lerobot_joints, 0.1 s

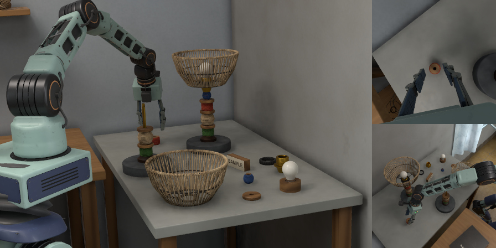R joints -25 58 -19 67 34 39 -36, 732 207 818, 33 18 -93, 50 -87 1, 56. Torso joints 297. Base. Camera -962 -1171 1350, 79 57 -24, 58 -81 -4
{"j1.pos": -24.8, "j2.pos": 58.1, "j3.pos": -19.4, "j4.pos": 66.7, "j5.pos": 33.6, "j6.pos": 39.1, "j7.pos": -35.6, "grip.pos": 41, "t1.pos": 296.5, "forward.pos": 0.0, "left.pos": 0.0, "turn_left.pos": 0.0}

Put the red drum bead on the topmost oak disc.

{"j1.pos": -24.2, "j2.pos": 60.8, "j3.pos": -18.2, "j4.pos": 65.8, "j5.pos": 34.0, "j6.pos": 37.0, "j7.pos": -36.1, "grip.pos": 41, "t1.pos": 296.5, "forward.pos": -0.1, "left.pos": -0.1, "turn_left.pos": 0.0}
